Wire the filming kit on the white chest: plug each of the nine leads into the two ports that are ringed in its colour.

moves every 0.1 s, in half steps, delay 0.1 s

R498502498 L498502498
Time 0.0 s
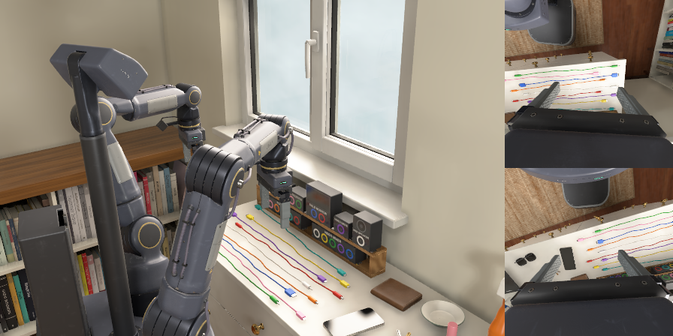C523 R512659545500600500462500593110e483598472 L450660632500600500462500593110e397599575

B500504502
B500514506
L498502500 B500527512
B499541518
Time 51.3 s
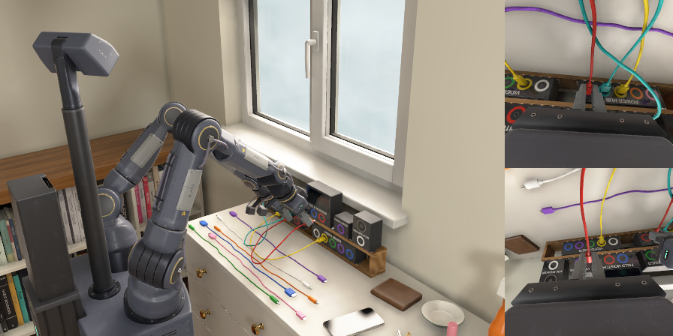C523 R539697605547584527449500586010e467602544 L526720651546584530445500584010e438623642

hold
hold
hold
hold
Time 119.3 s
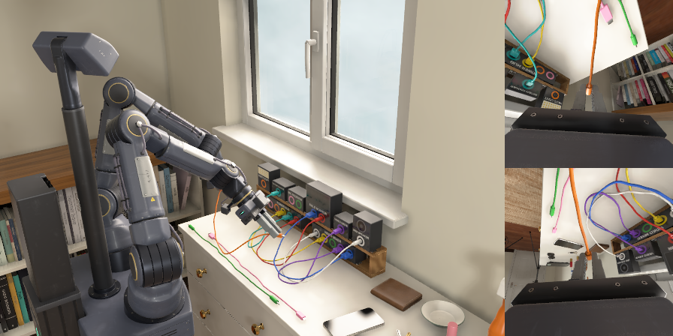C523 R512692585566570474537500593011e417608568 L469693667512584553403500522010e399599636

R438500594500470502500e475496480 L505506548502528500500
R436502594500472502500e495488478 L505506548500528500500
R438502594500472500500e507488480 L505506548500528500500
R438502594502472500500e509490487 L505506548500528500500
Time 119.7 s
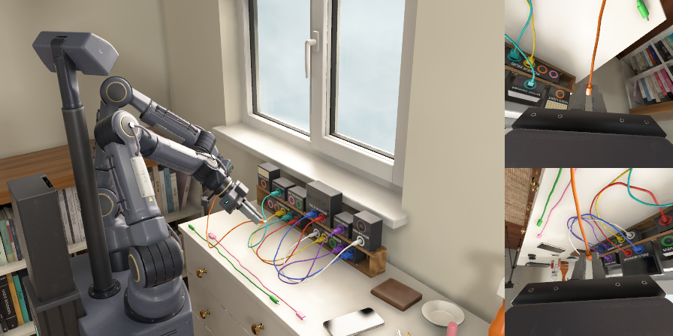C523 R498692605570570488517500599011e414607565 L471694677523584549409500542010e395600640

R438502594502470500500e504496496 L505506546500528500500
R438502592500470500500e500500502 L505504546500528498500
R438504594500470500500e500506508 L505506546500528500500
R450504595500470500500 L505506544500526500500
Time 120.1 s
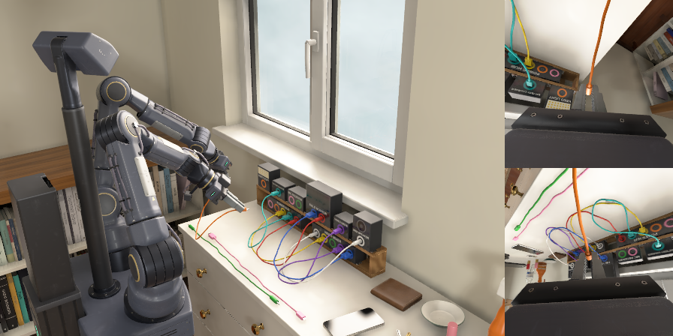C523 R485692626571570503496500600011e414608566 L472695688532584543419501559010e392601644

R466504604502468502500 L507506546502528500500
R496508604502468502500 L505506546502528500500
R528510602500466500500 L505504546500528500500
R554512593500468500500 L505504542500526500500
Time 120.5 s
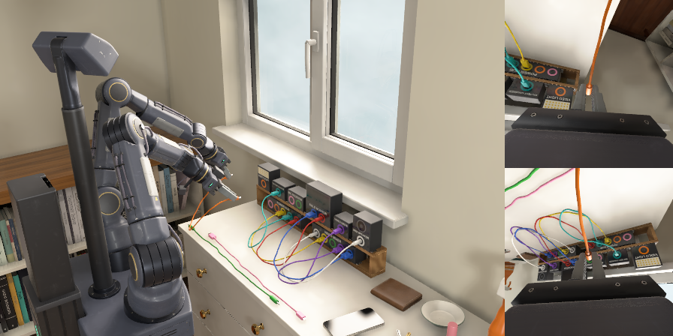C523 R483693648568571519472501596011e419612575 L473696698541584536433501574010e391604650

R565512584502470500500 L504504538502524500500
R565516586502470500500 L502504528502520500500
R556518589502472500500 L501502518500514500500
R539536578502476500500 L500502508500508500500
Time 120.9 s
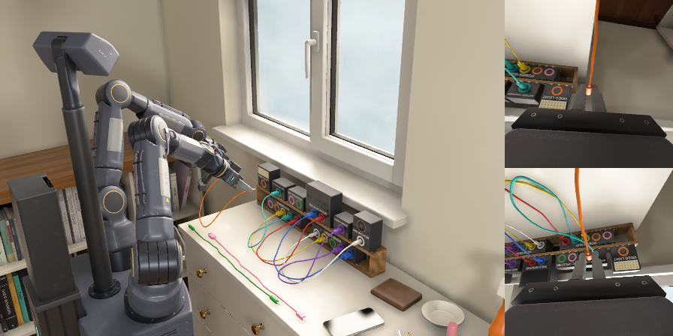C523 R495696665563571532455500589011e429616582 L474697705545584531443500582010e389607655

R526558561502482500500
R514576535500490500500
R513586517
R526580502
